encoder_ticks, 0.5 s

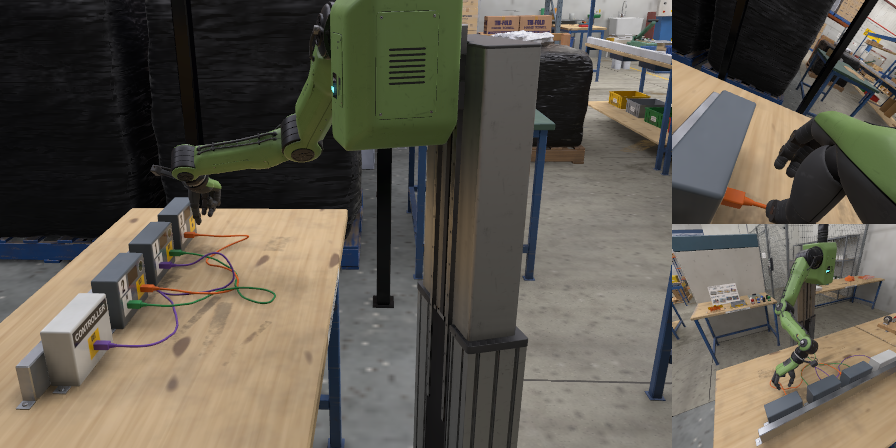R joints 7 44 69 -88 111, 367 -626 96, 6 -17 -98, -48 -87 12, 34, tips 14 22 124, 24 71 125, 6 71 125, -10 40 63. Torso joints 911. Base. Camera 338 987 645, -19 -92 -35, -98 21 -2
2126,2549,2834,1048,3306,34,14,22,124,24,71,125,6,71,125,-10,40,63,911,0,0,2048

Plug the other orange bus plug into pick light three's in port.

1955,2627,3094,821,3382,33,15,23,125,24,70,125,6,71,125,-10,40,65,911,0,0,2048
